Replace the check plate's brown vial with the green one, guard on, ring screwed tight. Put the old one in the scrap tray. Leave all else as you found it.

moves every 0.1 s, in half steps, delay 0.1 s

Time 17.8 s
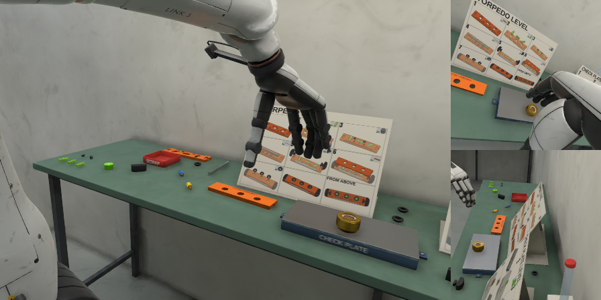C516 R531546409499600501580500560136t521485675i530648677m506649678r482650673l460647646e439486307

hold
R501500498
Ri501500500m501500500r500485502l500497502
Ri503500500m502500500r501441491l502469509
Ri503500500m503500500r502417458l509424494
Rr503432425l510415454
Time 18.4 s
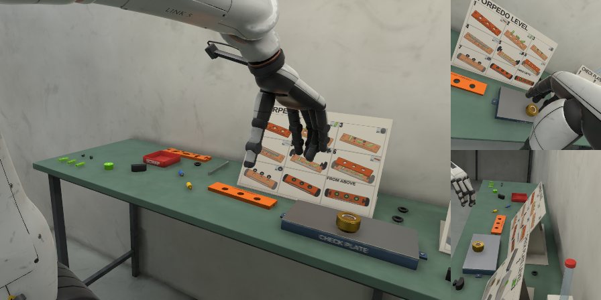C516 R531546409499600501580500560136t521485675i532648677m507649678r483605669l462624654e439486307

Rr502471436l506448436
Rr501495468l501487452
Rl500502483
Rr501500497l501500495
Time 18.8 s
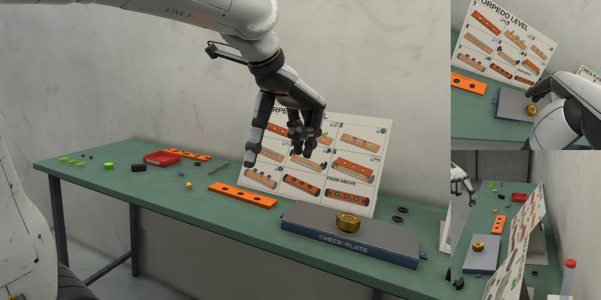C516 R531546409499600500580500560136t521484675i533648677m509649678r485557596l469554590e439486307

Rl501500497 B502505500
Rl501500497 B506517500
B511532500
Rl500501498 B515541500
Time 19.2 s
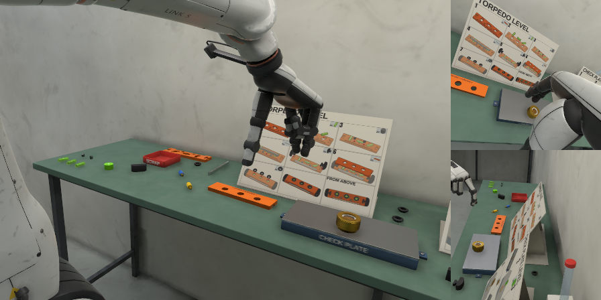C516 R530546414499600501580500560136t521484675i533648677m509649678r486557594l470554586e438486310

R497500505 B514539501
B510529501
B505513500
hold
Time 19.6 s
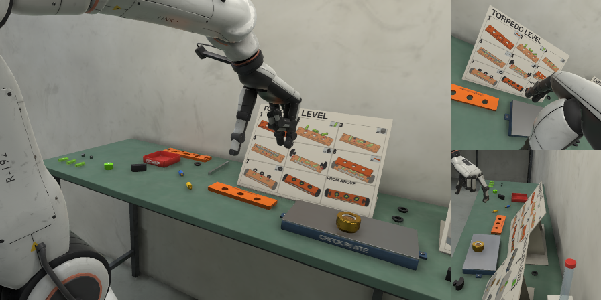C516 R524547430499600500580500560136t521484675i533648677m509649678r486557594l469555585e434486327

hold
hold
hold
hold
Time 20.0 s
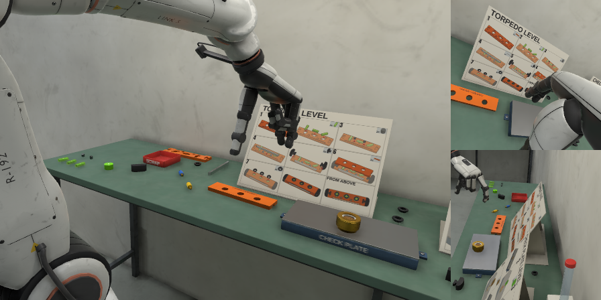C516 R525546429499600500580500560136t521484675i533648677m509649678r486557594l469555585e434486327

hold
R516506494500498500500t500505501i501492501m500495500
R536514490500496500500t500510501i501487501m500489500
R557522487500494500500t500512501i500487500m500488500
R572528483500492500500t500513500i500489500m500488500
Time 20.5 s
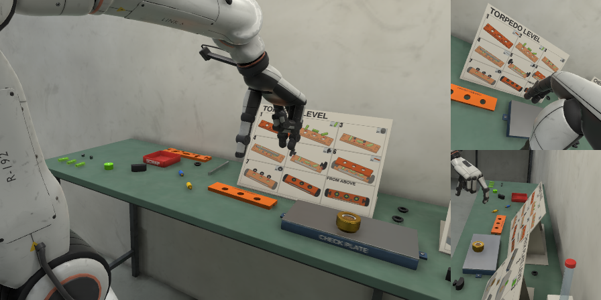C516 R528548429499600500579501561130t521490676i534639678m509643678r486557594l469555585e434486329

R583534479500490500500t500512500i500488500m500488500
R587536479501488498500t500512500i500488500m500488500
R592538477501488498500t500513500i500488500m500488500
R592536477501490498500t500512500i500495500m500488500
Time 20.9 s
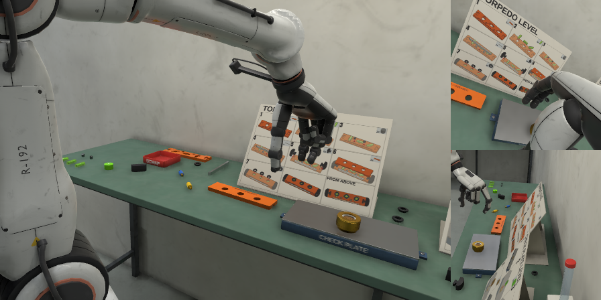C516 R546555425498600500574501567098t522506677i534623678m509627678r486557594l469555585e442484338

R592536477502490496500t500504500i500495500m500495500
R588536477502490496500t500503500i500496500m500495500
R578532479501490498500t500502500i500498500m500498500
R568526483499492497500t500516499i499493500m500492499r499501497l501501497
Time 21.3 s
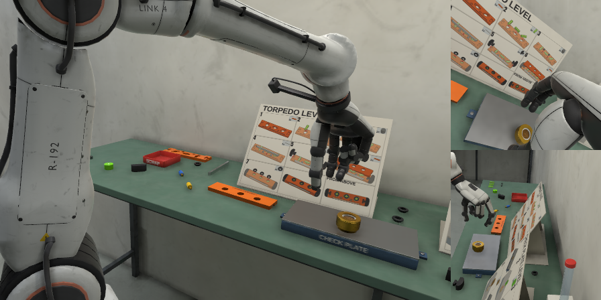C516 R566563421499600500568501573079t522516677i534615678m509617678r486557594l469555585e456485346

R552520489500494496500t500501500i500499500m500499500r499500500l501500500
R536514493502496496500t500498500i500501500r500500501
R518506495
hold
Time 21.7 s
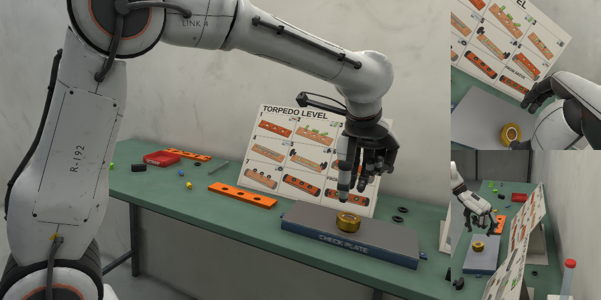C516 R578569418499600500564501577071t522521676i533613678m509614678r486557593l470555584e467488349

hold
hold
hold
hold
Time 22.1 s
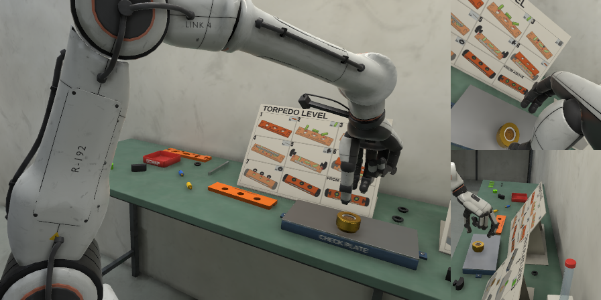C516 R579569418500600500564500577074t521519676i533614678m509614678r486557594l470555585e467488349

R497496496
hold
hold
hold
R500514496t500505500i500495500m500495500
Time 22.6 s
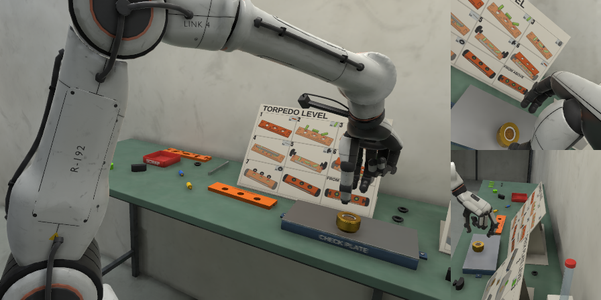C516 R579569418500600500564500577074t521519676i533614678m509614678r486557594l470555585e467488349

R499532493
R500546491t500505500i500495500m500495500
R500550491t500504500i500495500m500495500
R498546495t500504500i500495500m500495500
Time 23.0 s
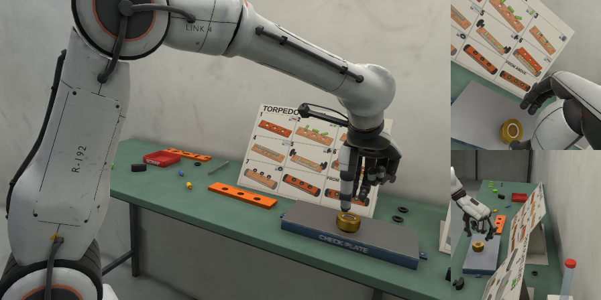C516 R579575417500600500564500577064t522524677i533609678m509609678r486557594l470555585e468488349

R499540497i500495500m500495500
R498530499t500504500i500495500m500495500
R498522499t500504500i500495500m500495500
R498514499t500504500i500495500m500495500
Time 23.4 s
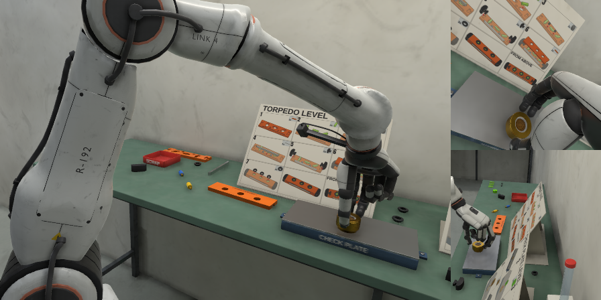C516 R579584416500600500564500577054t522528677i533603678m509603678r486557594l470555585e470489350

Rt499504500i500495500m500495500
R499500497t499499500i500500499m500495500
R499500497500496500500t500507499i500496499m500497499r500500499l500500499
R498500499500480500500t502522495i499489497m500491496r500500496l500501497
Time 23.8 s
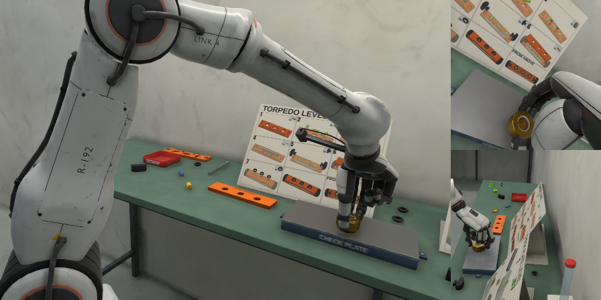C516 R579586416500600500564500577047t522530677i534599678m509598678r486557594l470555585e471489350

R498498499500464500500t503536490i498481496m500484494l501500496
R498498499500452500500t502539488i498480495m500483493r500500496l501501496
R498498499499444502500i497479494m500482493r500500496l501501496
R498498499501440503500r500500496
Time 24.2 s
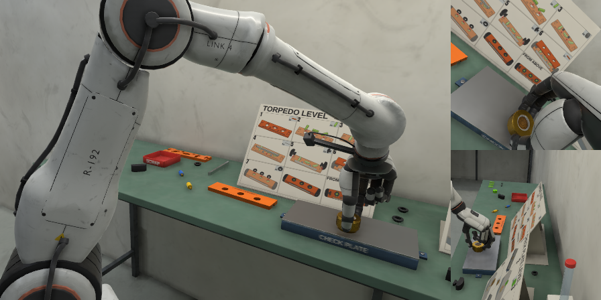C516 R579586416501600499544500590043t525533676i534599678m508597677r486557589l470556581e476491351

R498498499501436503500r500501496l500501497
R499498497501434503500t500538488i498479495r500501496l500501497
R499498497499442502500
R499498497499464502500r499501496l500501497
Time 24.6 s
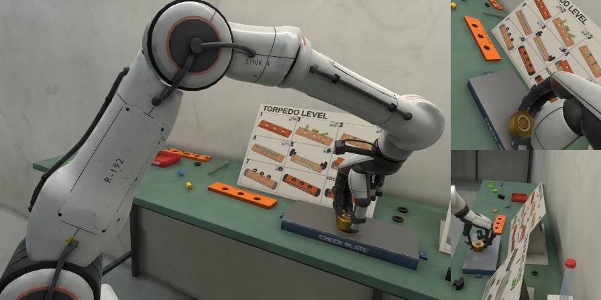C516 R579586416501600500498500600043t522533676i534598678m509597677r486558584l470558576e488497353

hold
hold
Rt504538488r500502498l500501498
Rt503529492i497485496m499486495r500501499l500501499
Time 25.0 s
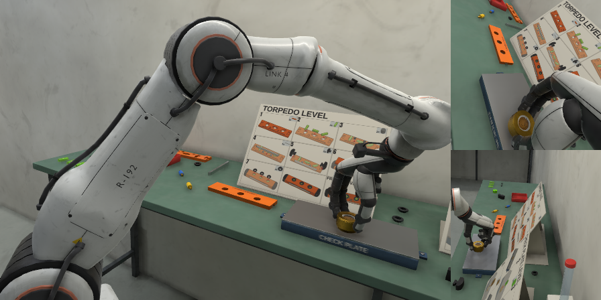C516 R579586416500600500482500598043t521533676i535598678m509597677r486559581l469559573e493500354

Rt501510498i499495499m500495499l500500501
Rt500499500i500501500m500501500r500499501
R500498496t500499500
R499496493t500498500i500501500m500501500
R500494487t500498500i500501500m500501500
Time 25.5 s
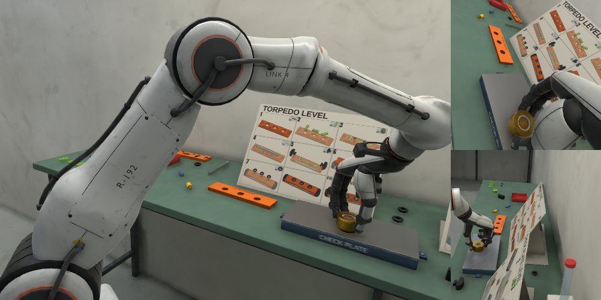C516 R579586416500600500482500598047t521531676i535601678m509600678r486559581l469559574e493500354

R496494480t500495500i500504500m500504500r500499502l501499501
R477496478t500494500i499506499m500506499r500499506l500499502
R458496476t501496500i498504499r500499505l501497505
R455496468i499502499m501498498r500499508l501497505
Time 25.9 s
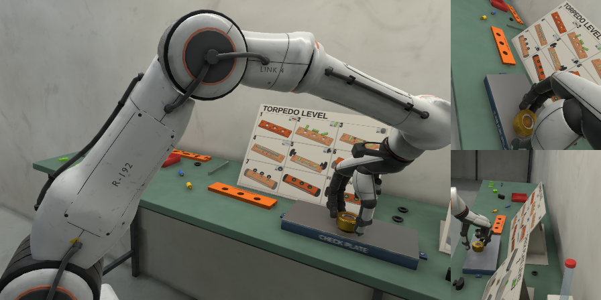C516 R576585413500600500482500598062t521526676i534607678m508612679r486557585l469558576e491499353

R464498454i500499500m501495498r500500506l501498505
R485500447m501493498r499501505l501499504
R506498445m499491498r500500503
R526498448m498490498r500500502l501500502
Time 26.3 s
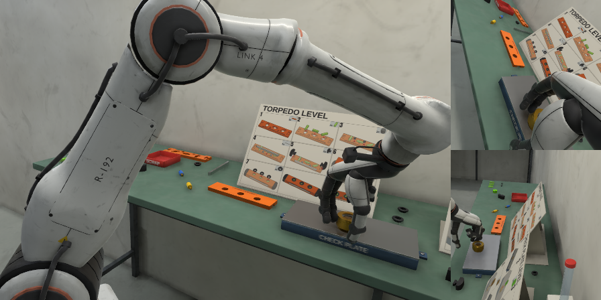C516 R570585404500600500482500598064t521525676i534607678m511614678r486557592l470555582e484494349

R542498458m497491498l500501502
R553500476m498496500
R556502493m498500501
R555502506m499502502
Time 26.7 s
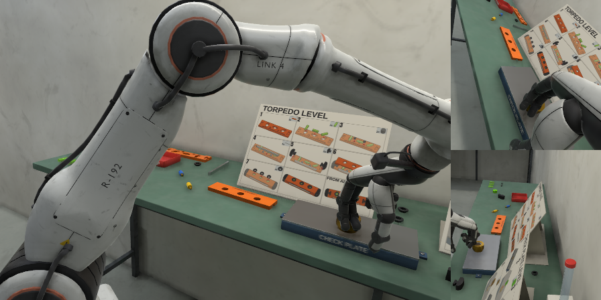C516 R579585397500600501482499598058t522525676i534607678m509602676r486557593l470556584e490497347

R553502514m499504502
R546502530
R532502544m500503500
R512500554i500505501m501502500
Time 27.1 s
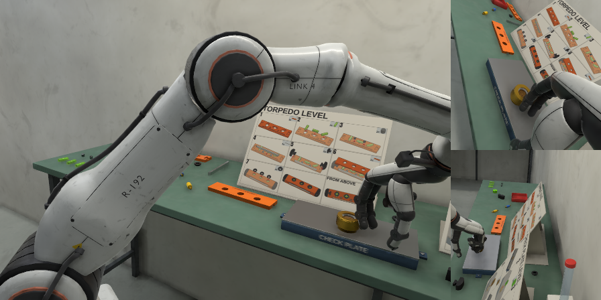C516 R590585401499600500482500598057t522525676i534602677m508605678r486557593l470556584e500504349

R493500557i500508501
R471502553i501511501
R454502542i503513502
R438500524i503511501
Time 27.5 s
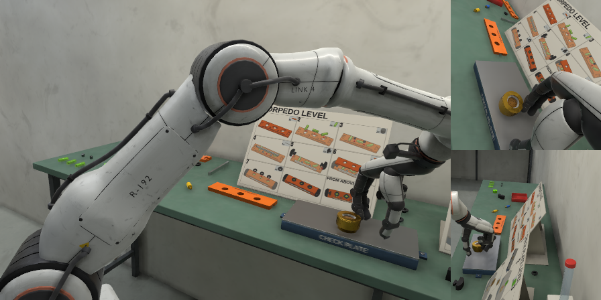C516 R589585412500600500483500599060t522525676i530607678m509607678r486557593l470556584e501506353

R437500502i503501501
R441498490i502498500
R443498484i501496500
R453498469i499495499
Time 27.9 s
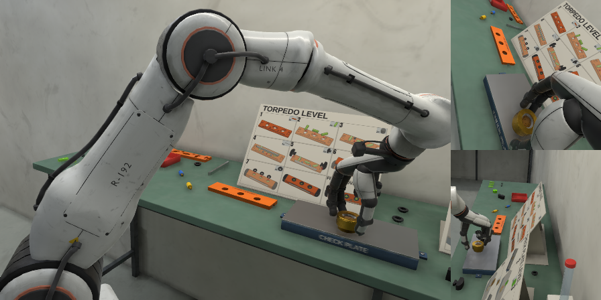C516 R576585413500600500483500599066t522525676i535613679m509612678r486557594l470556584e491498353

R466498455i499495499m500494499
R486498445i499497500m500492499
R507500443m499490498
R526500448m499489498
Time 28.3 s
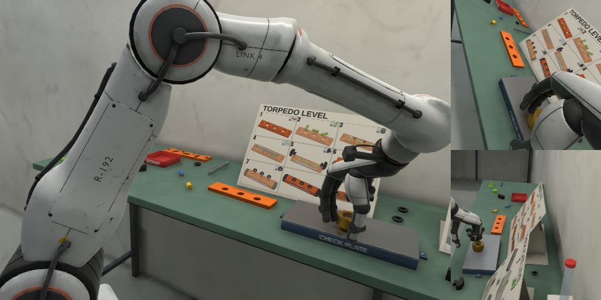C516 R570585404500600500482500598063t522525676i534607678m511612679r486557594l470556584e484494349

R542498458m498491498
R550500477m498497500
R555502495m498501501
R557502507m499503501
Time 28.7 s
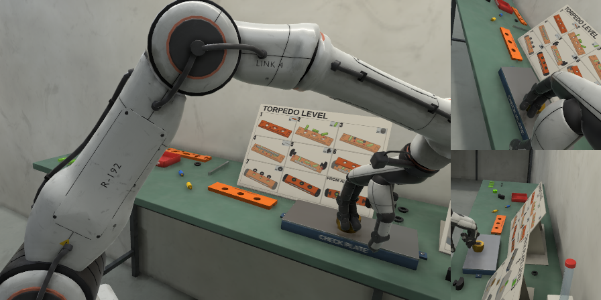C516 R579584397500600501482499598057t522525676i534607678m509600676r486557594l470556584e489497347

R552502516m499505501
R544502529m500504501
R532502544m501504501
R514502555i500505500
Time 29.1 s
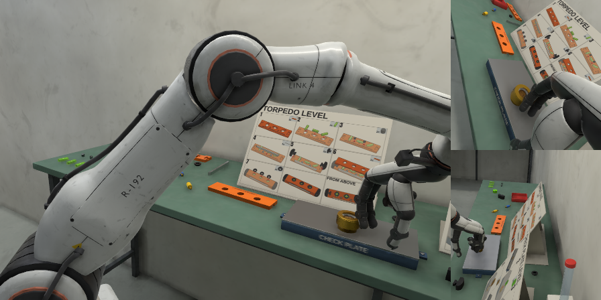C516 R590584401499600500482500598057t522525676i533601678m508605678r486557594l470556584e500504349

R493502557i501509501
R471502553i502511501
R454500542i503513501
R439500522i504509501
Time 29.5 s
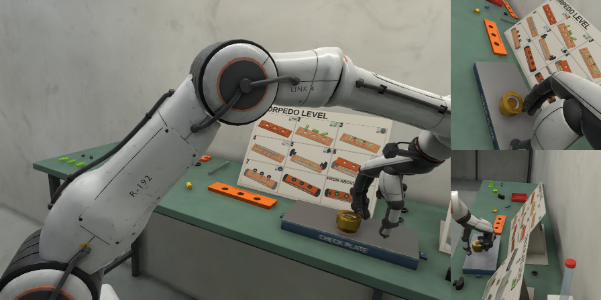C516 R589584412500600500483500599061t522525676i531609678m509607678r486557594l470556584e501506354

R437500502i503500500
R443498491i502497500
R443498484i501496500
R453498469i499495500m500495499
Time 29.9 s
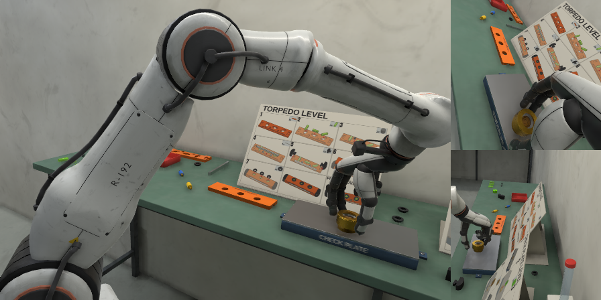C516 R576584413500600500483500599065t522525676i535612678m509612679r486557594l470556584e491498353

R468498456m500493498
R488498446
R507500443i499499500m499491498
R526500448
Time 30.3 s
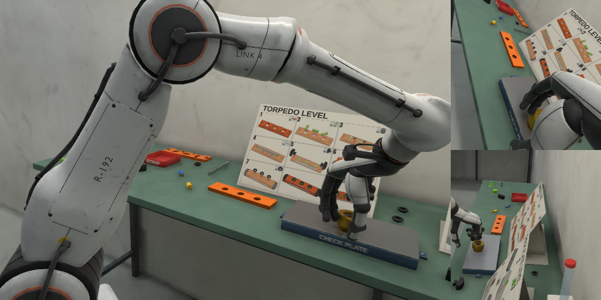C516 R570584404500600500482500598062t522525676i534608678m510609678r486557594l470556584e484494349

R541500460m498495499
R550502477m498499500
R555502495m499503501
R556502508m499505502
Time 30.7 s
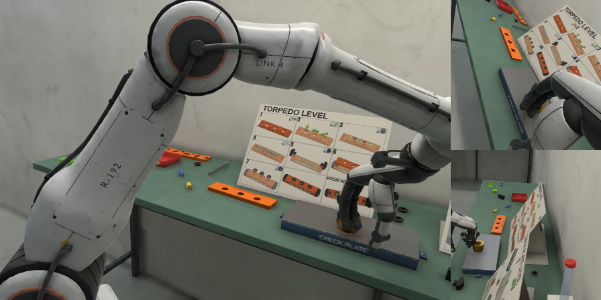C516 R579584397500600501482499598057t522525676i533607678m509600676r486557594l470556584e489497347

R552502516m500506502
R544502529m500504501
R532500544
R512500554i501505500
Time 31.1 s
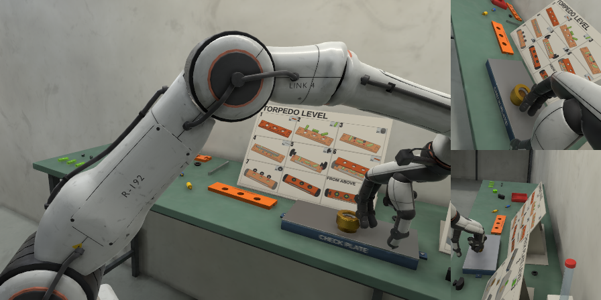C516 R590584401499600500482500598057t522525676i533602678m508607678r486557594l470556584e500504349

R493500557i501508501
R471500553i502510501
R455502545i503511501
R439502531i504507500
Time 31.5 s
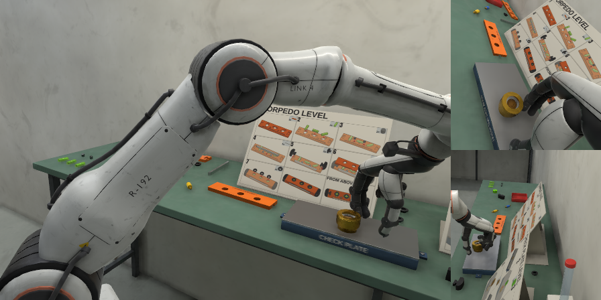C516 R588584412499600500483500599062t522525676i532611678m508607678r486557594l470556584e501506354

R442500519i502499500
R462498511i500497500
Ri499495500
hold
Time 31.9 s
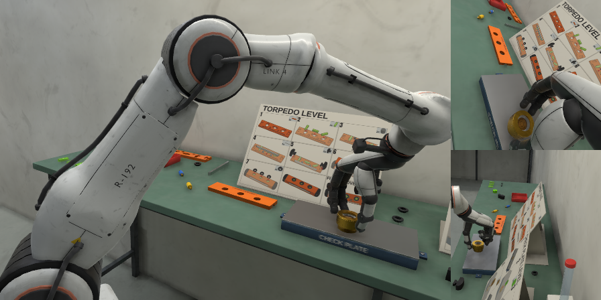C516 R578584416500600500483500599062t522525676i535611678m508607678r486557594l470556584e492500354

hold
R500500500t500502500i499497500m501497500
R500502500t500504500i500495500m501495500
Ri500495500m500495500
